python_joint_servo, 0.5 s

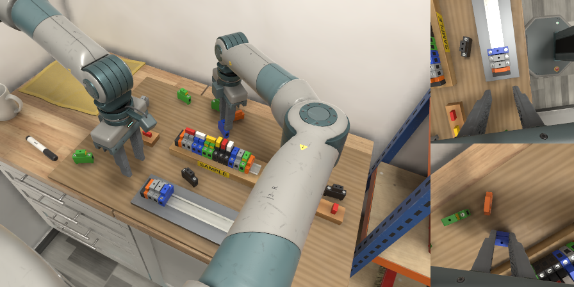R joints 89 5 -97 62 -88 83 -87, 718 13 61, 0 0 -100, -60 -80 0, 25. L joints 103 33 -103 135 -86 78 14, 418 117 129, 0 0 -100, -100 -7 0, 44. Torso joints 730. Base. Camera 120 -258 748, 57 29 -77, 49 -87 4
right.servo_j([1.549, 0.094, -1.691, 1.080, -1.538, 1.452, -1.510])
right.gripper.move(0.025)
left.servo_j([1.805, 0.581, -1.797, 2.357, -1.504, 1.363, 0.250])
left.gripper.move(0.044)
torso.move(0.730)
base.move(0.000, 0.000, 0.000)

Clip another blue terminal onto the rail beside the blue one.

right.servo_j([1.690, 0.154, -1.632, 1.248, -1.452, 1.568, -1.208])
right.gripper.move(0.015)
left.servo_j([1.874, 0.973, -1.826, 2.441, -1.464, 1.444, -0.058])
